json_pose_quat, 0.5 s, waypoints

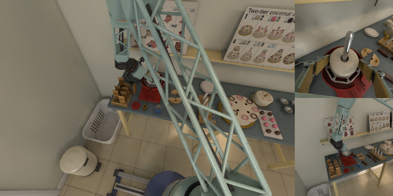R 770 351 132, 47 -47 -75, -71 -71 0, 123. Base. Camera 52 227 844, 58 13 -81, 22 -97 0
{"arm": {"position": [0.770, 0.351, 0.132], "rotation": [0.135, 0.865, -0.357, 0.326], "gripper": 0.123}, "base": [0.000, 0.000, 0.000]}

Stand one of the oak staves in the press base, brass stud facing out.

{"arm": {"position": [0.762, 0.360, 0.145], "rotation": [0.135, 0.866, -0.357, 0.324], "gripper": 0.126}, "base": [0.000, -0.001, 0.000]}
